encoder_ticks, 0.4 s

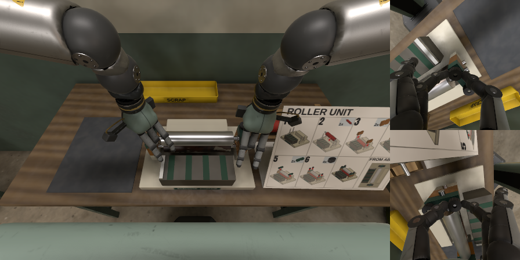R joints 134 36 -123 134 -62 22 14, 389 -163 136, -1 0 -100, -98 18 1, 22, tips 0 -21 144, 23 85 143, 0 19 146, -23 89 140. L joints 126 36 -112 133 -70 20 56, 390 146 137, 0 1 -100, 63 78 1, 22, tips 0 21 144, 23 -77 145, 0 -18 146, -23 -84 143. Torso joints 712. Base. Head 0 55. Camera 127 0 558, 57 0 -82, 0 -100 0
3575,2455,646,3577,1341,2296,2209,22,0,-21,144,23,85,143,0,19,146,-23,89,140,3481,2455,770,3564,1246,2281,2688,22,0,21,144,23,-77,145,0,-18,146,-23,-84,143,712,0,0,2048,2048,2673

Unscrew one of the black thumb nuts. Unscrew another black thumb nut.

3586,2448,634,3577,1352,2297,1934,25,0,-23,144,23,87,141,0,20,146,-23,89,141,3465,2458,788,3561,1232,2279,2964,24,0,23,145,23,-78,145,0,-19,146,-23,-82,143,712,0,0,2048,2048,2673
